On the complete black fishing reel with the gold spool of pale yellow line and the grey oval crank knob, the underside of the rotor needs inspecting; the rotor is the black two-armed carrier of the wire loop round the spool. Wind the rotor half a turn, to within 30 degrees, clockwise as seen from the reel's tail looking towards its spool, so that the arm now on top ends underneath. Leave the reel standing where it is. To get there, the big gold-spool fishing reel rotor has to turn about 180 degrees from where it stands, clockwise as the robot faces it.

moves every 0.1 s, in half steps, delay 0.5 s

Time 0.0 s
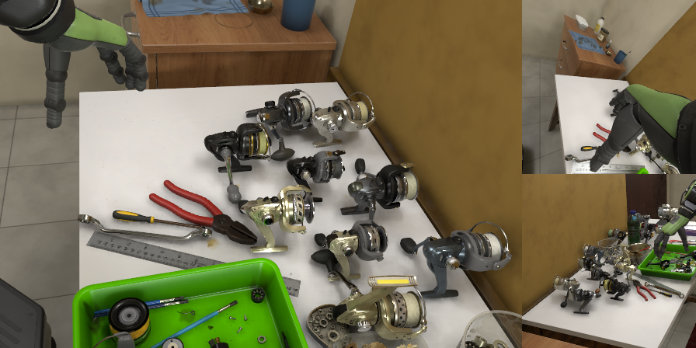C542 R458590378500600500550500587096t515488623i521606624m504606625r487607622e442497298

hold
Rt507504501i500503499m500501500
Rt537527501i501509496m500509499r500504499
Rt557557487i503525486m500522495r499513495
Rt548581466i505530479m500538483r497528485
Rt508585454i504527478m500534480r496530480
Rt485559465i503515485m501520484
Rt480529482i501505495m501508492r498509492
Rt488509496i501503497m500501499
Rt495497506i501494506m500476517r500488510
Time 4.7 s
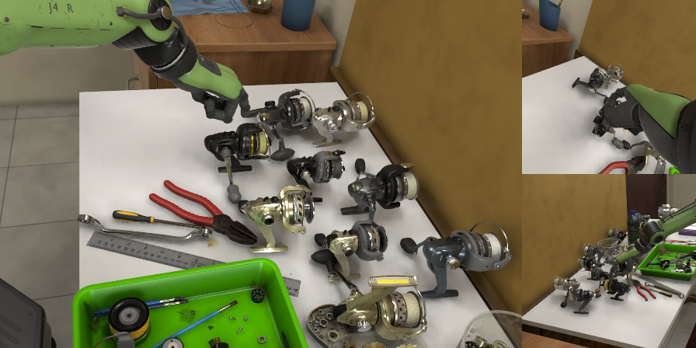C542 R494618406500600506595498533000t533578594i529610621m506540564r490538559e429540342

R508518475492504503500
R506522479492506503500
R507526487494508505500
R505530491495510507500
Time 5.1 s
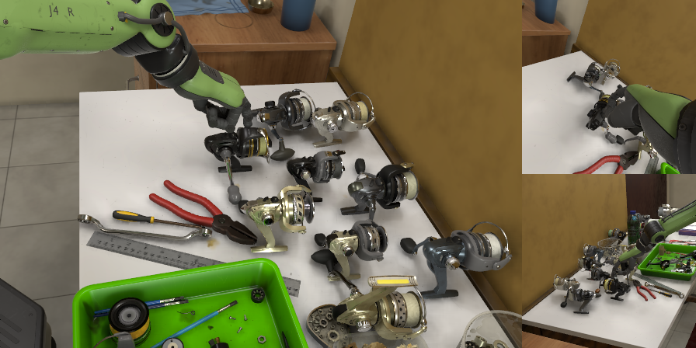C542 R496617400501600501594499533000t533578594i529610621m506540564r490538559e430538339

R504532502497512508500
R503530508497512508500
R501518508499508506500
hold
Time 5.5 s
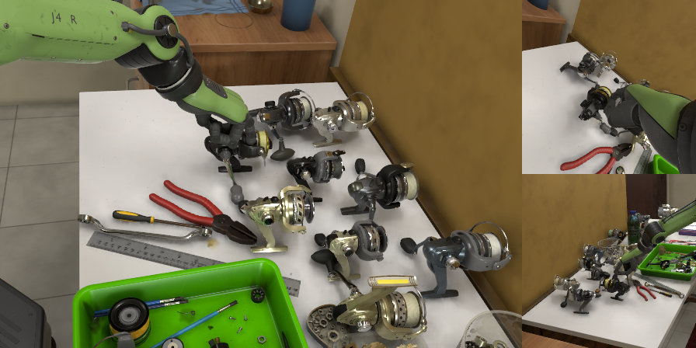C542 R497621395500600496595501531000t533578594i529610621m506540564r490538559e431538339

hold
hold
hold
R499466486495492494500
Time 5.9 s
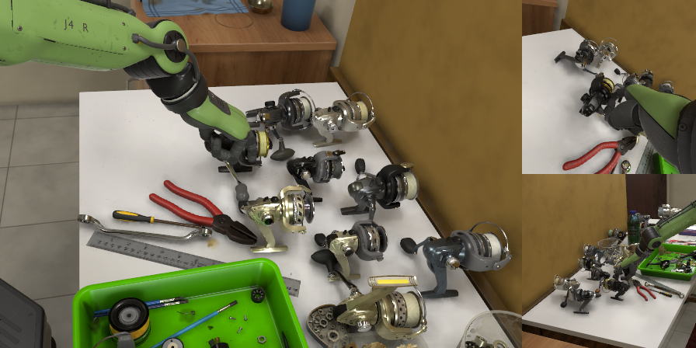C542 R498627394494600494597507523000t533578594i529610621m506540564r490538559e432539346

R494434478495484490500
R488424501501482488500
R482440540511486491500
R481468576516494498500
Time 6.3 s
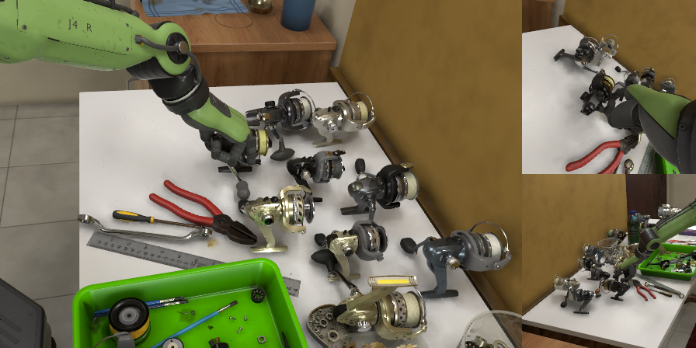C542 R498628395493600494597508522000t533578594i529610621m506540564r490538559e432539348

R481500592517504506500
R486532584511514513500
R490554559504518518500
R494546523497514514500
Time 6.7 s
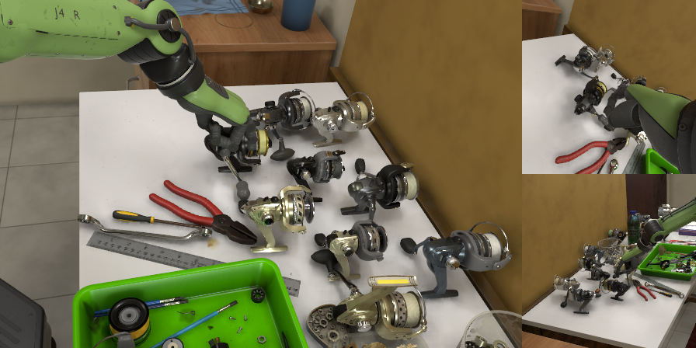C542 R497618393499600492595503530000t533578594i529610621m506540564r490538559e431537337

R501522490494506505500
R505498471496498498500
R505486467497494494500
R503480472499494492500
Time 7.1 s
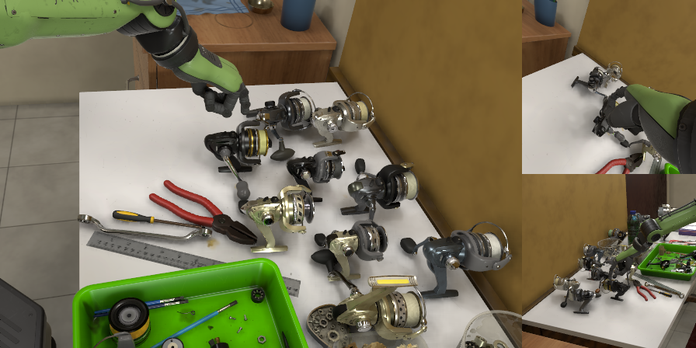C542 R494616409496600503596503528000t533578594i529610621m506540564r490538559e429540346

R504482474499494492500
R506484473497494494500
R505486471495494494500
R504480476497492494500
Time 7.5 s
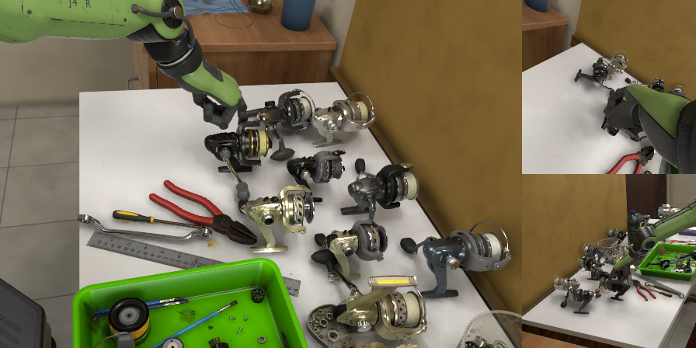C542 R493622410491600500597509523000t533578594i529610621m506540564r490538559e430541352

R502474480499492492500
R510476459493492493500
R514490436487494493500
R513524443486504501500
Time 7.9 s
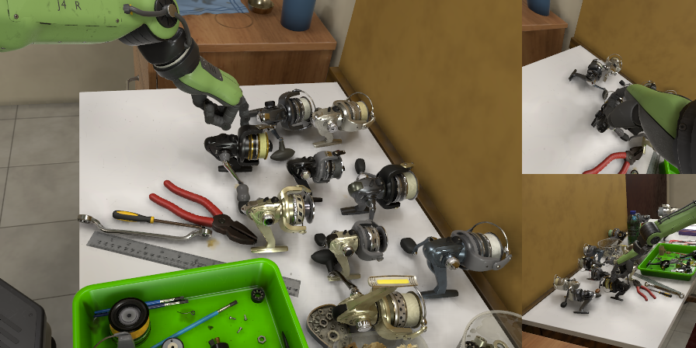C542 R494618404496600499596504527000t533578594i529610621m506540564r490538559e430540344

R507552467491514509500
R500550502495516511500
R496532524501512508500
R495514529503508506500
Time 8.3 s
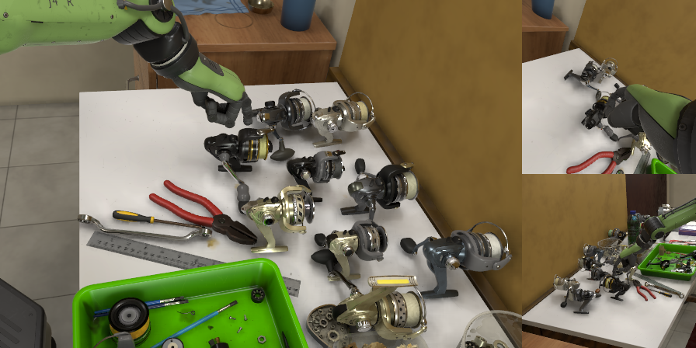C542 R496614398501600496595500533000t533578594i529610621m506540564r490538559e431537336

R496504522502504504500
R499500514502502502500
R499500508502500500500
hold
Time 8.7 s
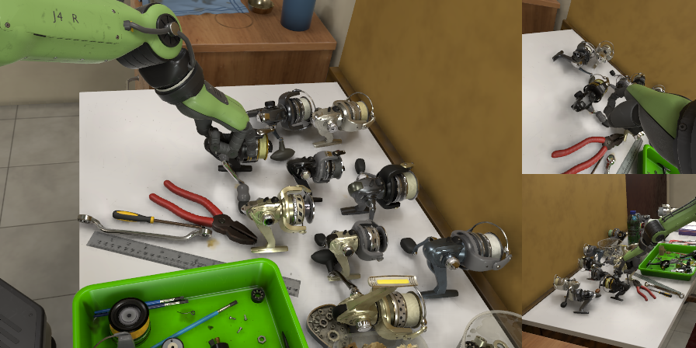C542 R497621390497599489596506526000t533578594i529610621m506540564r490538559e431538339

R500498496
R501496490498498498500
R502486484498494496500
R502458480501486490500
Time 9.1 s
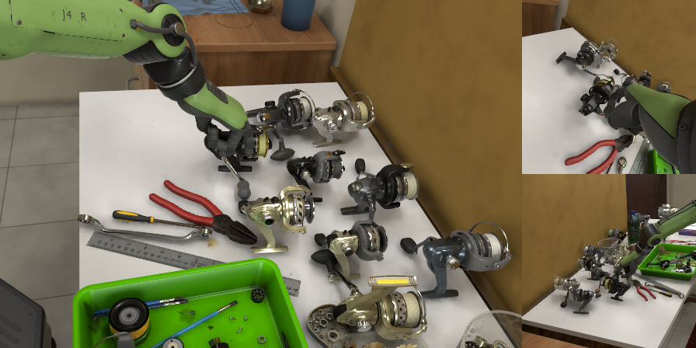C542 R496623395493599491597508523000t533578594i529610621m506540564r490538559e431539344

R500430476502476484500
R494422478500472482500
R489428485501472486500
R479434494499472488500
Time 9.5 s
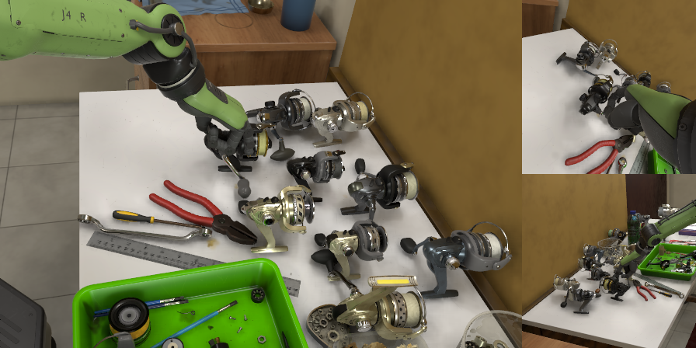C542 R496623394494599491597508523000t533578594i529610621m506540564r490538559e431539343

R472440501499474490500
R478462502499482494500
hold
hold
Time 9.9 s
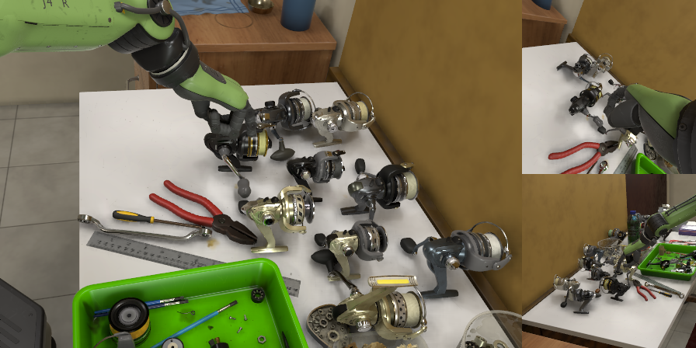C542 R497611390505599491593499537000t533578594i529610621m506540564r490538559e432534329

hold
hold
hold
hold
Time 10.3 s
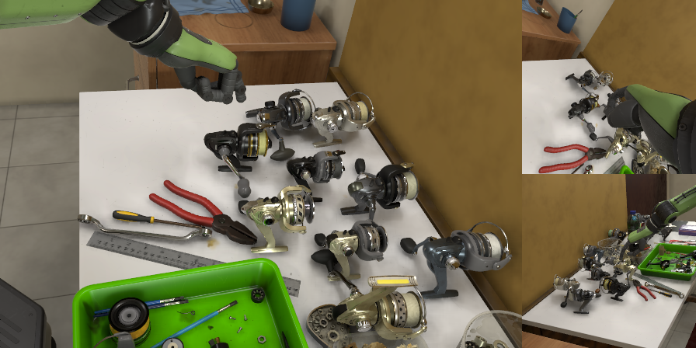C542 R493599389514599492585492553000t533578594i529610621m506540564r490538559e434526318

hold
hold
hold
hold
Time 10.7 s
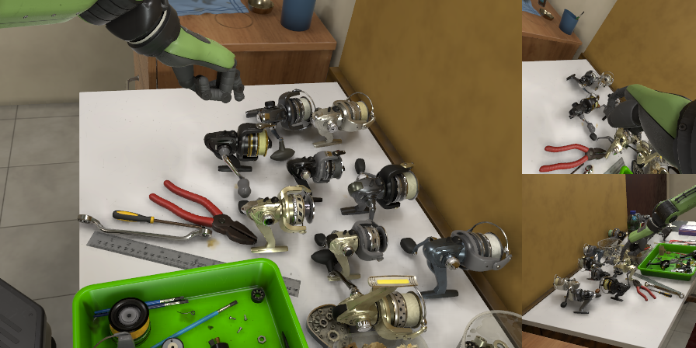C542 R493599389514599493584492553000t533578594i529610621m506540564r490538559e434526318

hold
hold
hold
hold
